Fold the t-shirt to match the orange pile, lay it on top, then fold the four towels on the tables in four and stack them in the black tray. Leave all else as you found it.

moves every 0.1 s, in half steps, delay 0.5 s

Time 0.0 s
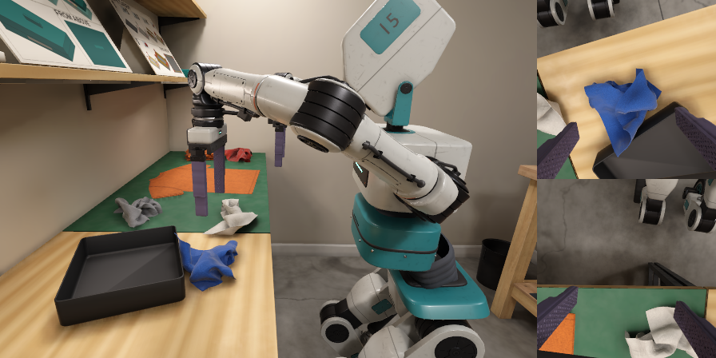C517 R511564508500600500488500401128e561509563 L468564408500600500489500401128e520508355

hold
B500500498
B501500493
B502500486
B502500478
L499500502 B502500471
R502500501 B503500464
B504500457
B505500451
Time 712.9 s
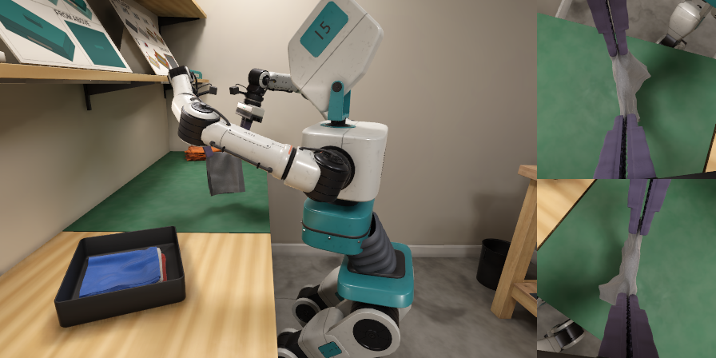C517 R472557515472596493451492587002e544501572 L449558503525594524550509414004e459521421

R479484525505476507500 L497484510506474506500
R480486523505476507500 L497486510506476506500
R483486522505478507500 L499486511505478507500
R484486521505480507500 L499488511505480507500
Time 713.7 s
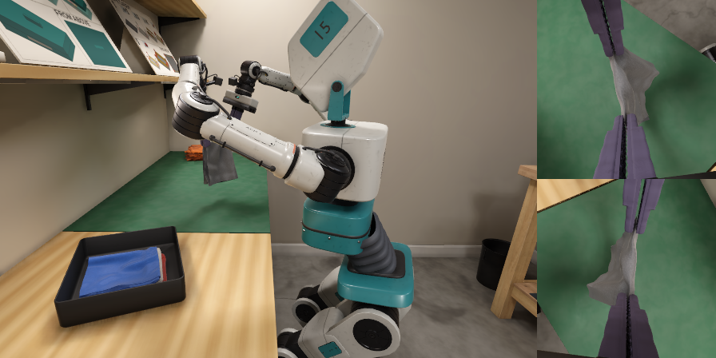C517 R461549526467594489422479559002e544505574 L446549505504592538578521441004e461514411

R489494515503488504500 L501494507503488504500
R493496508501492503500 L500496504502492501500
hold
hold
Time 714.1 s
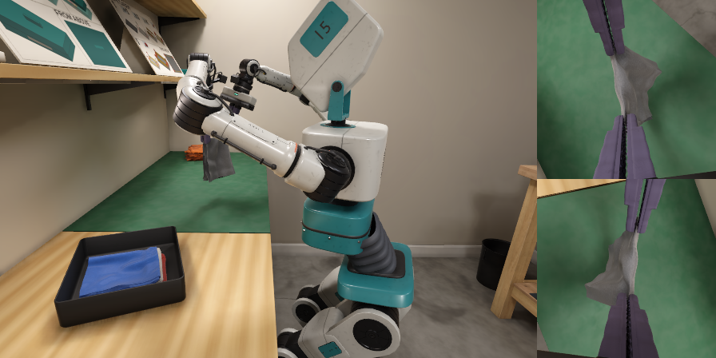C517 R458547531465593487415474546002e543507576 L446547507494591541585527454004e462512410

hold
hold
hold
hold
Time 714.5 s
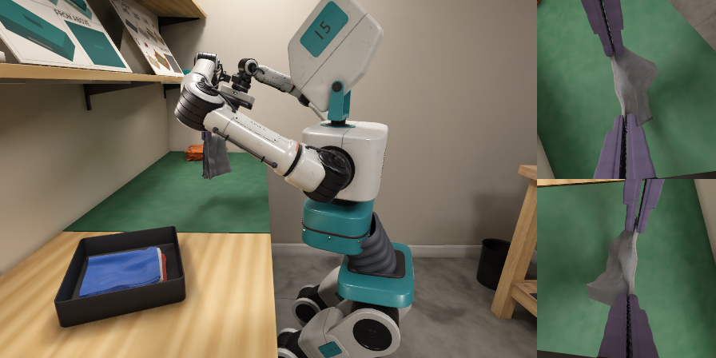C517 R456545533464592486412471537002e543508576 L446546509487590542588530463004e463510410

hold
hold
hold
hold
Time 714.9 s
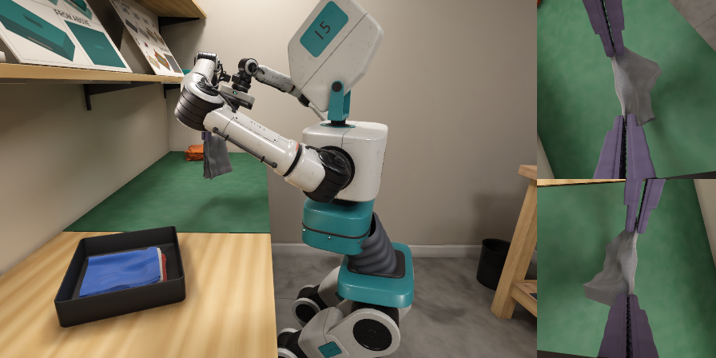C517 R456545533463592486412471537002e543508576 L446546509488590542588530463004e463510410

hold
hold
hold
hold
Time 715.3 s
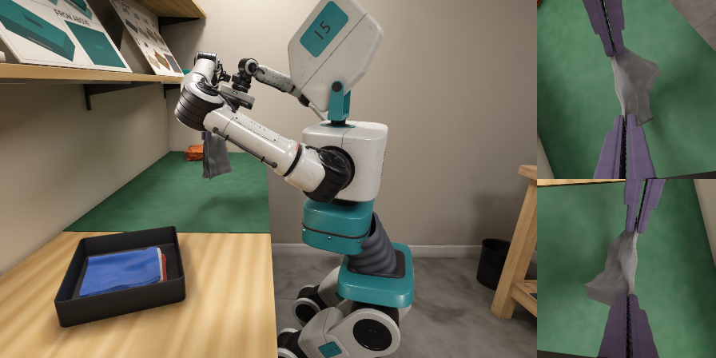C517 R456545533463592486412471537002e543508576 L446546509488590542588530463004e463510410

hold
hold
B500500504
B500500514
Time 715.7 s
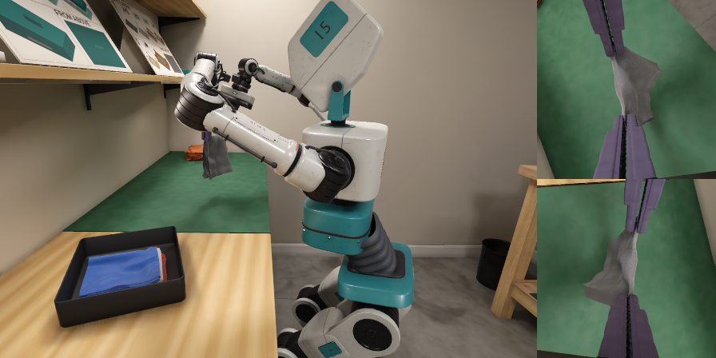C517 R456545533463592486412471537002e543508576 L446546509488590542588530463004e463510410

R500500500 B500500526
L499500497 B500500537
R499500497 L499500497 B500500547
L499500497 B500500556
B500500563
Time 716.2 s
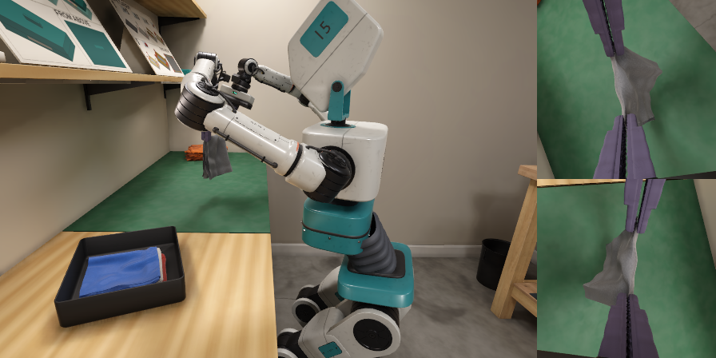C517 R455545533463592485412471537002e543508576 L446546508487590542588530463004e463510409

B500500569
R498500499 B500500574
L501500498 B500500577
B500500577
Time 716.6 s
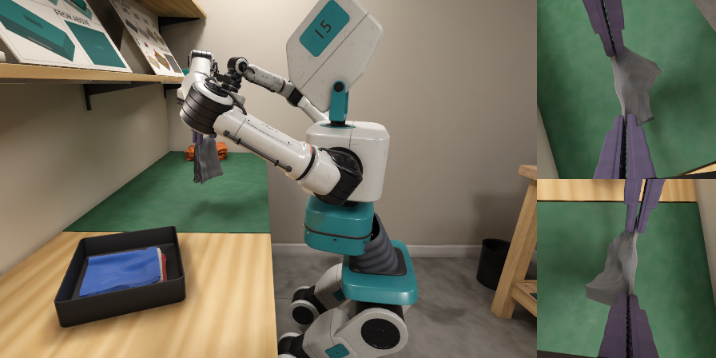C517 R447545518466592481408471526002e530508573 L441546492482590540592530475004e469510399

B500500576
R502500501 B500500574
B500500570
B500500564
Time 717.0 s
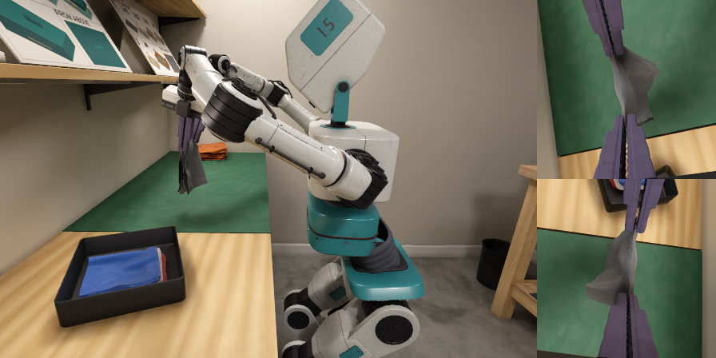C517 R438545495470592475405471508002e507508563 L437546468475590536595530492004e484510380

B500500556
L499500502 B500500547
B500500538
R499500502 L499500502 B500500527
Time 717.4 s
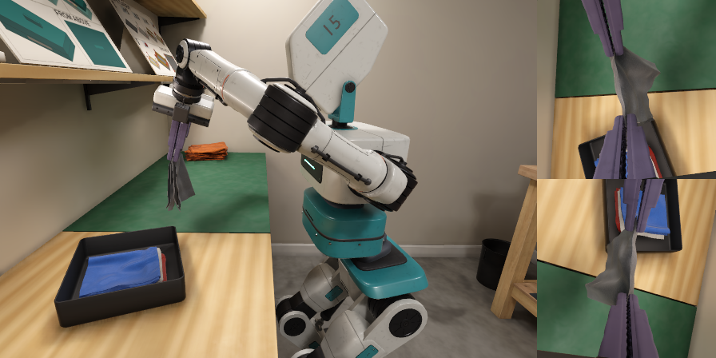C517 R433546460477592468406471483002e485508546 L439546434466590529594530517004e504510362

L499500502 B500500515
R500500504 L498500503
hold
hold
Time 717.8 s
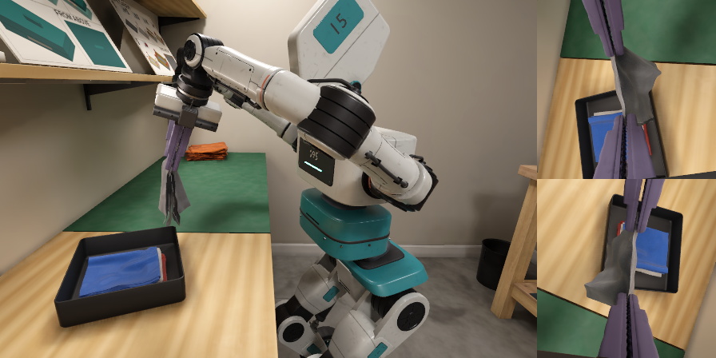C517 R435546439483592465410471468002e471508531 L444546414462590523590530532004e522510353

hold
hold
hold
hold
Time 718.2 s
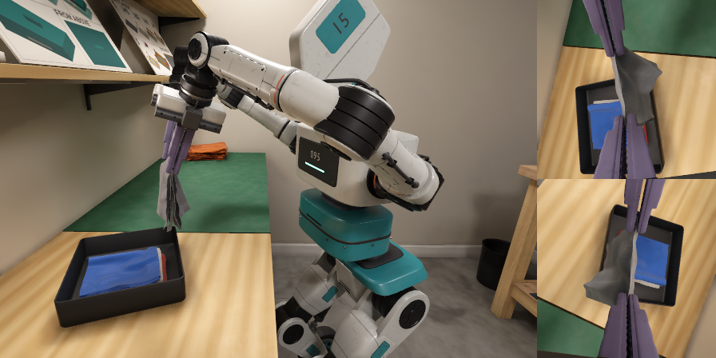C517 R436546434484592464411471465002e467508526 L446546410461590521589530535004e528510351

hold
hold
hold
hold
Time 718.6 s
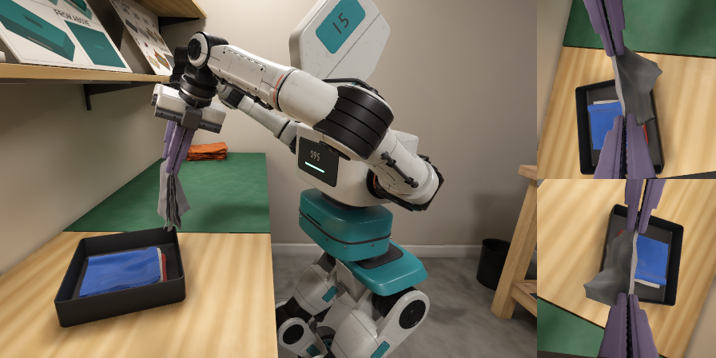C517 R436546434484592464411471465002e467508526 L446546410461590521589530535004e528510351

hold
hold
hold
hold
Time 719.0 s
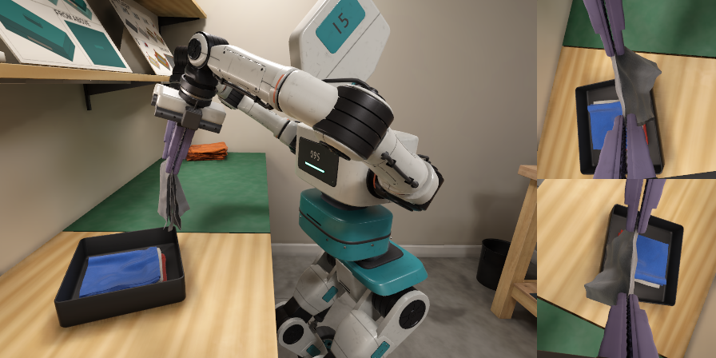C517 R436546434484592464411471465002e467508526 L446546410461590521589530535004e528510351

hold
R494500494498500503500 L494500494498500503500
R488502489497500510500 L488502489497500510500
R485502485495500513500 L484502484495500513500
R485502482495500513500 L483502481495500513500
R480502482494502515500 L481502480494500515500
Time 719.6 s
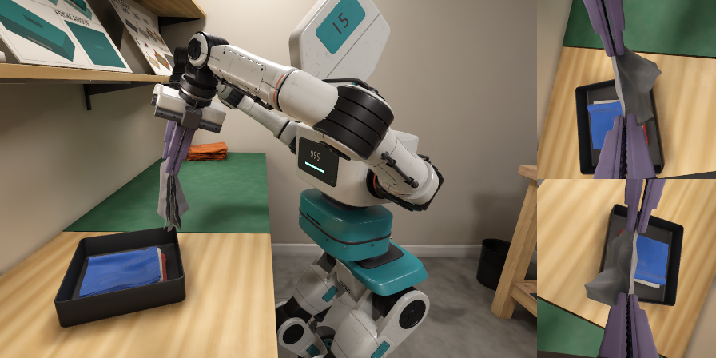C517 R436546434484592464411471465002e467508526 L446546410461590521589530535004e528510351

R478504478493502517500 L478502478494500515500
R478502478493500517500 L476502477493500517500
R475502479493500517500 L472504475492500518500
R472502475492500518500 L471504474494500519500
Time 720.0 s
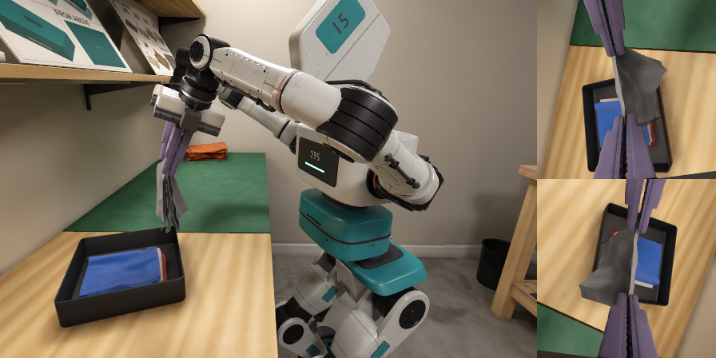C517 R434546432479590462413465465002e467508526 L444546407456588519587536535003e529510350

R469504473493500521500 L469504473494500519500
R466504474492500523500 L466502472493500521500
R465504473490502522500 L466502472490500522500
R463504472490502522500 L462504470490500522500
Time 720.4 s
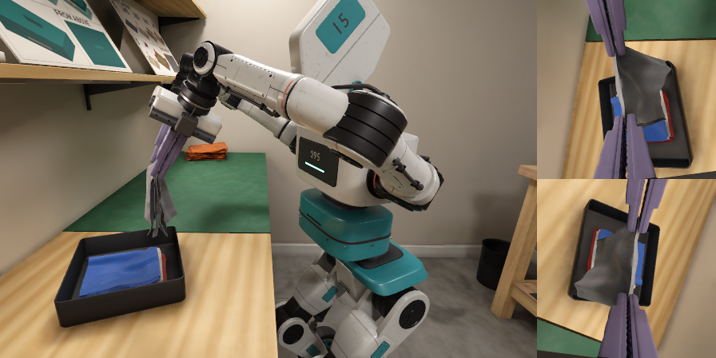C517 R429546428468585458418453468002e467509526 L439546403447583515582547532003e531512347

R461504471492500523500e496502491 L459504470492500523500
R457504471492500518500e494504485 L455504470494500519500
R451502468495500513500e492508477 L450504467494500515500
R443504463496500511500 L442504465496500511500
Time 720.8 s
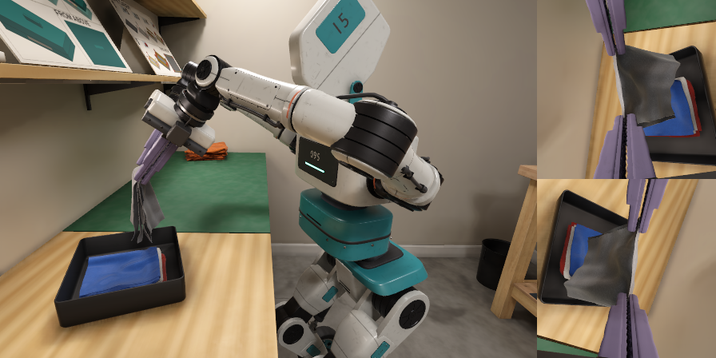C517 R422547422456577454426439471002e466510526 L432547397435575511574560529003e533514344

R435504461494500510500 L435504461497500510500
R427504462495500509500 L428504460497500510500
R424502460497500510500 L424502460497500510500e470514520
R424502460496500511500 L422502459496500511500
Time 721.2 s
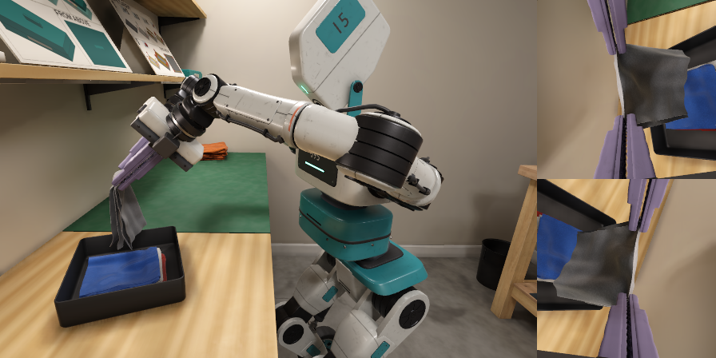C517 R414548416444566449436427476002e465511523 L423548391424564507564573525003e533518341

R425502462496500511500 L426502461496500511500
R428504464497500510500 L430504465496498511500
R435504468494500510500 L435504468496498511500
R446504474494500510500 L447504472496500511500
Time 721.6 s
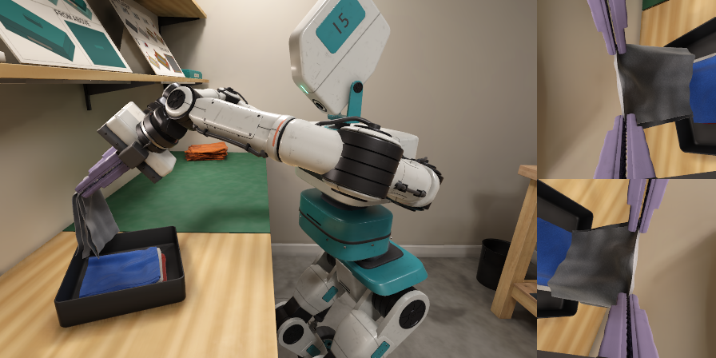C517 R400549408440560447441422478002e462515515 L409549382419559505558578523003e528522343

R456504480496500511500 L457506478497500510500
R472506484497500510500 L473508487497500510500
R486510492496500507500 L485508494496500507500
R495516497 L494516499
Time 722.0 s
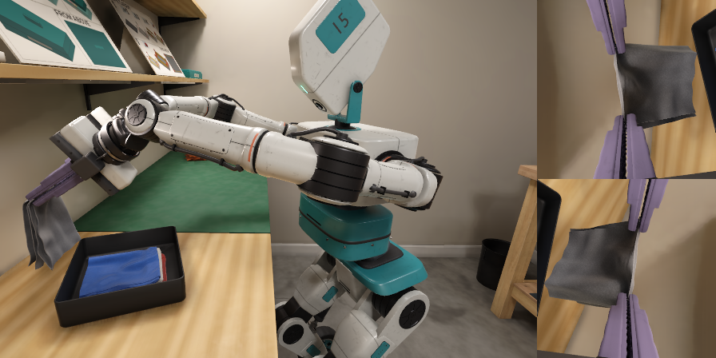C517 R383550399436555446447418479002e460520502 L393550374415553504553583520003e521526349

R500526500500502500500 L499526502500500500500
R501534503501502498500 L502534501501500498500
R503538502501500498500 L504538500
R503538502 L506538501501500498500
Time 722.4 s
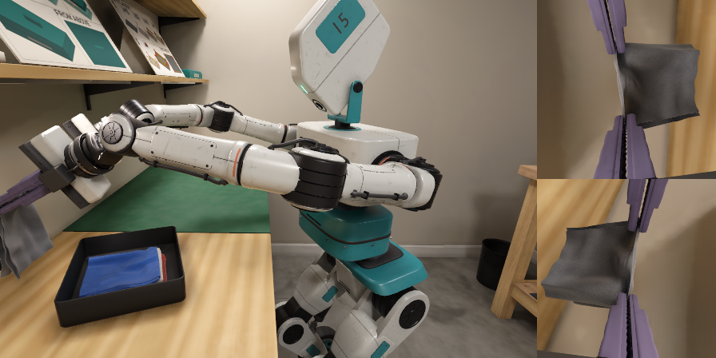C517 R374551395432549444453414482002e459525495 L384551369412548503547586518003e516531353

R504534500502500497500 L506534501502500497500
R508530502501500494500 L506530501503500495500
R511524504502500492500e501498503 L510526503502500492500
R514520508505500491500 L515520506503500490500
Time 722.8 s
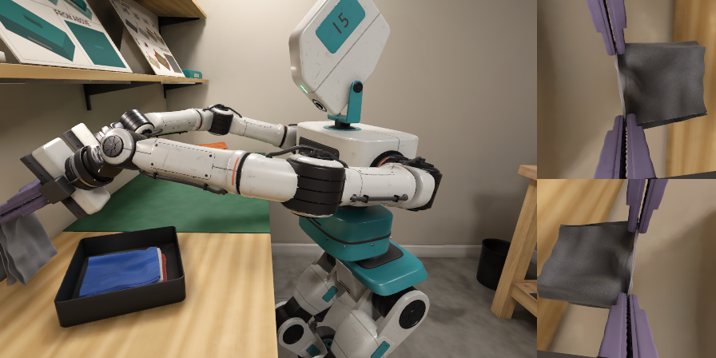C517 R373557394431547445454413483002e459527496 L383557369411546502546587517003e516533353

R521516507505500491500 L520516509503500490500
R525518509503500490500 L525516509502500492500
R526516510503500490500 L526516510504500493500
R528512511502500492500 L528514511505500491500
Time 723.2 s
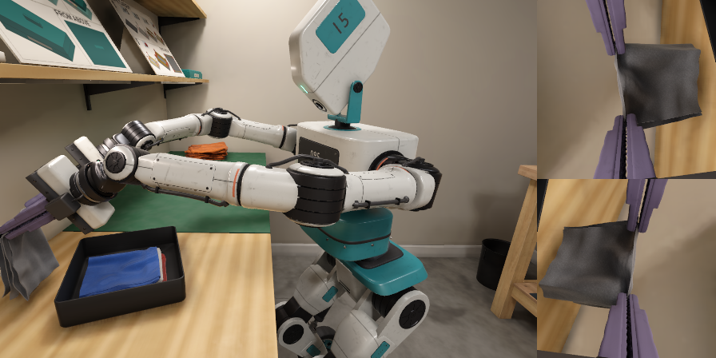C517 R374564394433549445452414482002e458530496 L384564369413548503548586518003e516536351

R531510510504500493500 L530512512503500490500
R528510511504500493500 L530510512502500492500
R526510510502500492500 L529510509501500494500e514488487
R526510510501500494500 L525508509503500495500
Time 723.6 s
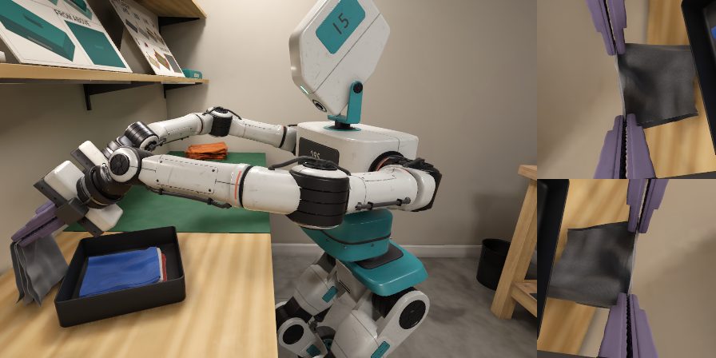C517 R378568396436555446446418480002e458529498 L388568371416554504554582520003e517536350

R522506510503500495500 L520504509503500495500
R512504507 L513504505
hold
L502502501
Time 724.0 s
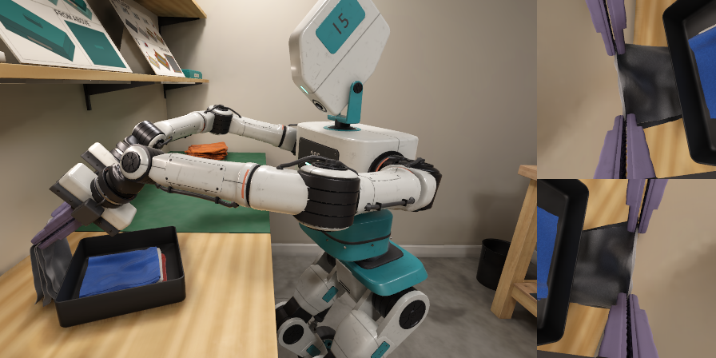C517 R384571398439559448442421478002e458527502 L394571373419558505558578522003e520535347

hold
hold
hold
hold
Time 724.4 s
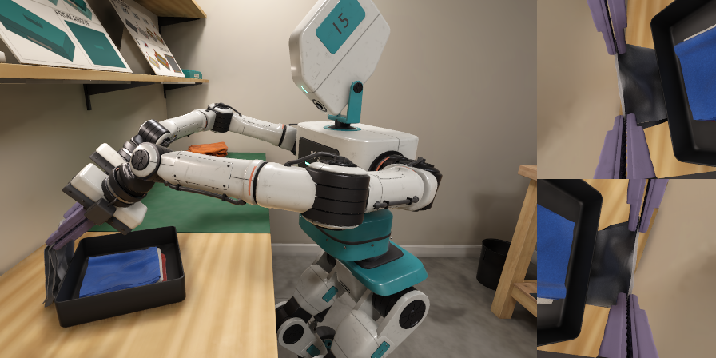C517 R389572401442563449439424477002e458526504 L399572375421561506561576523003e522533345

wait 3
R508504502499500497500 L508504502501500498500
R518510505500500496500 L517510507501500494500
R523512508503500495500 L523512508502500492500
R525512512504500493500 L525512509502500492500
R530514512503500490500 L528514511503500490500
R533516511504500489500 L532516513504500489500
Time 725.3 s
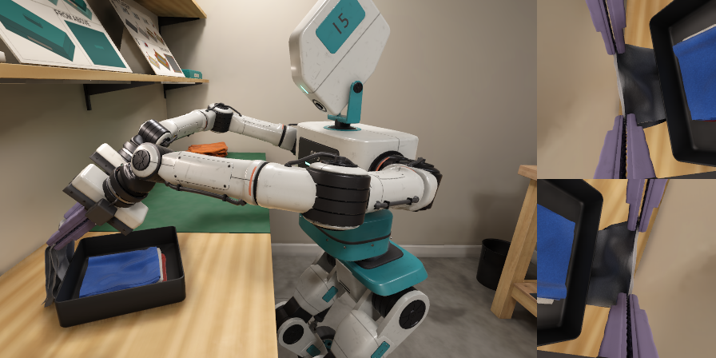C517 R389572401442563449439424477002e458526504 L399572375421561506561576523003e522533345

R534520512504500489500 L534518512504500489500
R536520513504498489500 L536518513504502489500
R537520516504498489500 L537520516504502489500
R538520514505500487500 L537520516505500487500
